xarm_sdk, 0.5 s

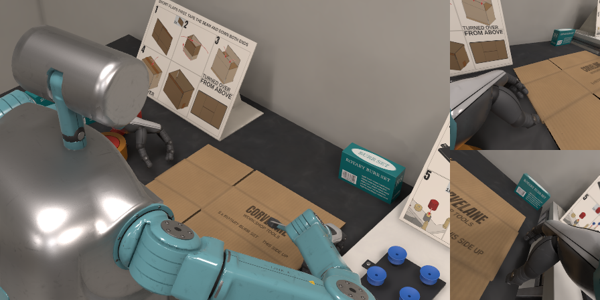R 526 -201 811, 1 8 -100, 100 2 1, 83, tips 15 -3 124, 21 95 125, 4 96 125. L 466 324 819, -15 -65 -75, -99 5 15, 52, tips 15 -14 124, 21 -80 125, 4 -80 125. Base. Camera -334 -808 1984, 52 57 -64, 73 -68 0
right.set_servo_cartesian([526.2, -201.4, 811.0, 179.6, -4.6, 91.3])
right.set_gripper_position(736)
right.move_thumb(15.0, -2.5, 124.4)
right.move_index(20.9, 95.4, 125.4)
right.move_middle(4.0, 95.9, 125.4)
left.set_servo_cartesian([466.1, 323.7, 819.1, 168.4, -40.1, -85.1])
left.set_gripper_position(457)
left.move_thumb(15.2, -13.6, 124.5)
left.move_index(20.8, -80.1, 125.2)
left.move_middle(3.9, -80.3, 125.3)
base.move(0.0, 0.0, 0.0)

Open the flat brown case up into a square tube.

right.set_servo_cartesian([524.0, -197.4, 804.1, 180.0, -5.0, 91.3])
right.set_gripper_position(731)
right.move_thumb(15.5, -2.2, 124.3)
right.move_middle(4.0, 95.7, 125.3)
left.set_servo_cartesian([465.2, 324.7, 811.3, 168.4, -40.1, -85.1])
left.move_thumb(15.4, -13.7, 124.5)
left.move_index(21.0, -80.5, 125.3)
left.move_middle(3.9, -80.2, 125.4)
